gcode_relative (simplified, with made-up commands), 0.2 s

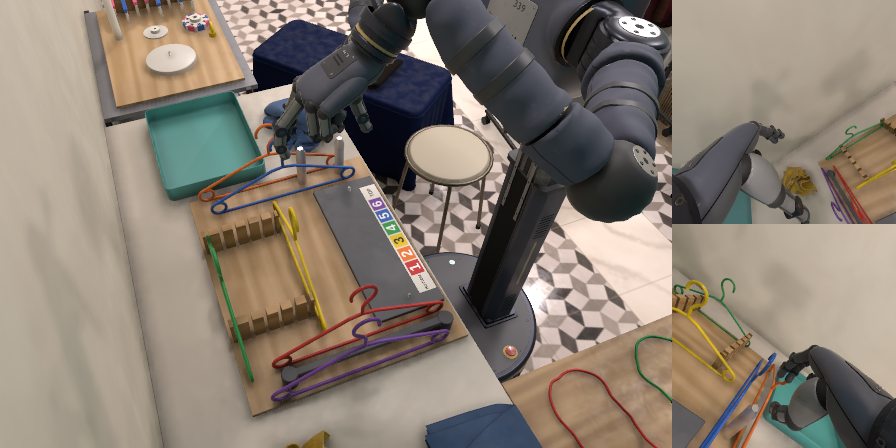R 437 -274 229, 33 5 -94, 94 9 34, 35, tips 15 22 124, 24 72 125, 6 72 125, -10 40 66, -22 39 60. L 562 227 625, 0 0 -100, -100 0 0, 96, tips 15 12 123, 23 -106 124, 6 -106 125, -10 -40 66, -21 -39 59. Base. Camera 752 750 1111, -23 -59 -77, -93 37 0

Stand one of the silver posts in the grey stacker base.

T1 G91 G1 X2.4 Y0.1 Z-19.4 A0.0 B0.0 C0.0 S35.7
